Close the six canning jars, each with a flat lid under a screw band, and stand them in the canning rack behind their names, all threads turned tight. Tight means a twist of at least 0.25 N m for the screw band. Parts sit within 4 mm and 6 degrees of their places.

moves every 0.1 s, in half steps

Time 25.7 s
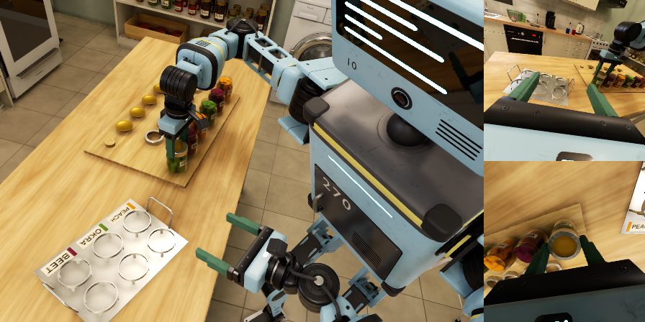C544 R481674428500600500452500412059e519618496 L510647344416517552553500585092e594638248

R499512502500596500500
R497510501501580498500
R499510502501548498500
hold
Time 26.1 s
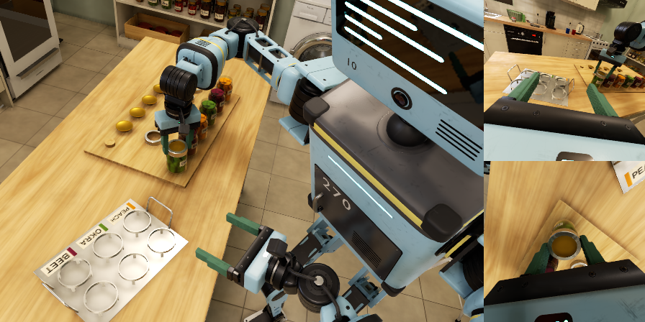C544 R481674428500600500413500451059e519617496 L510647344416517552553500585092e594638248

hold
R499510502
R499510502501498498500
R499506502501478498500
R500500500501452498500
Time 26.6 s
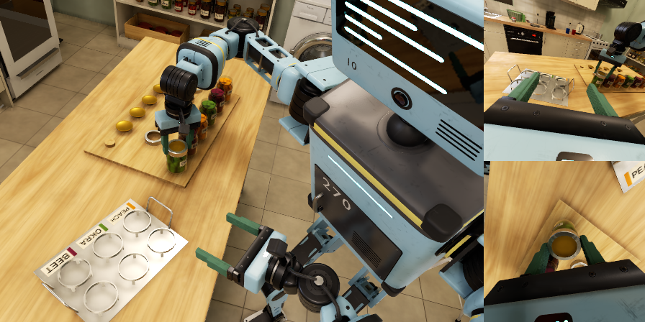C544 R481674428500600500415499447059e519617496 L510647344416517552553500585092e594638248

R499492497500424500500
R500482493500400500500
R499476480500390500500
R499476466498390499500
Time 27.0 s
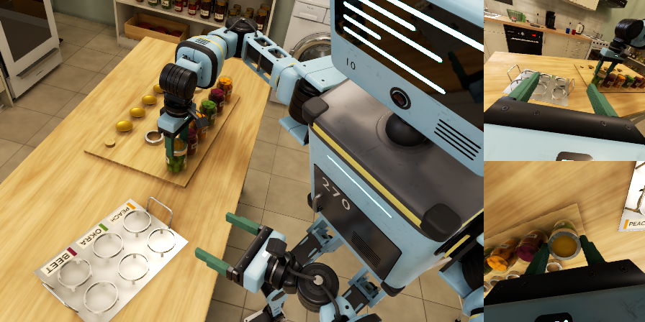C544 R481672427500600500458500409059e518617495 L510647344416517552553500585092e594638248

R498476453498390499500
R498472446500390500500
R498468438500390500500e449490458 Le500498500
R499470434498390499500e447484453
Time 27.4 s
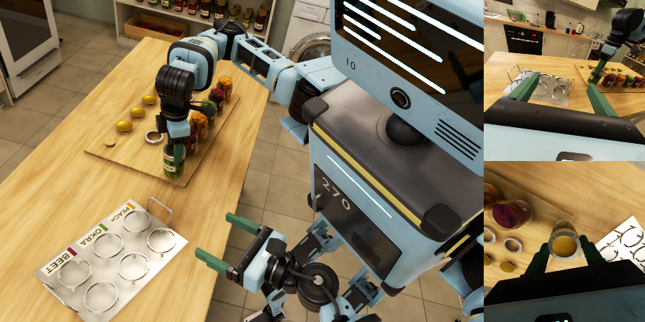C544 R481667417500600500537500407059e508616488 L510647344416517552553500585092e594638248

R496468430497386501500e448482448
R498472431500386500500e449484444
R498472431499388502500e452484442
R498472431497390501500e456484437
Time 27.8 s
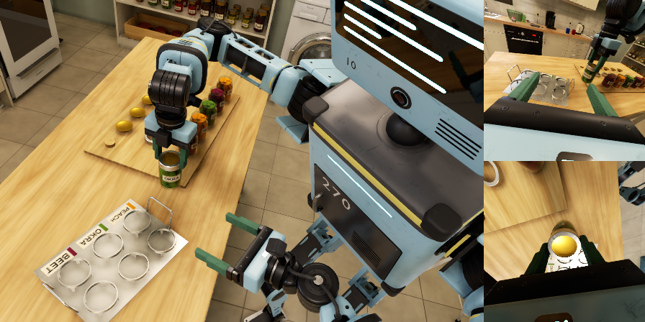C544 R481661402500600501594500465059e497612476 L510647344416517552553500585092e594638248

R498474431498390499500e459486436
R498472431500390500500e461486433
R499474430499390502500e465486433
R499474430498390499500e470484434 L499502502
